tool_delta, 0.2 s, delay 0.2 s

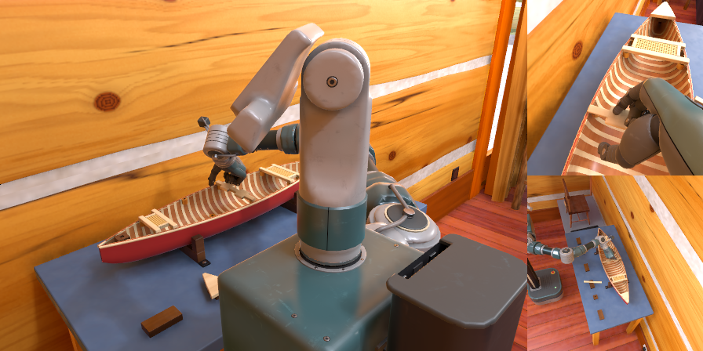R -146 503 1137, -47 82 32, 73 16 66, 28, tips 15 17 124, 15 76 125, 7 43 74, -10 40 66, -21 39 60. Base. Camera 650, -1 40 92, 100 3 0

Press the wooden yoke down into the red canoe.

R490502513500500500501t500500500i500500500m500500499r500500499l501500500 B500500500
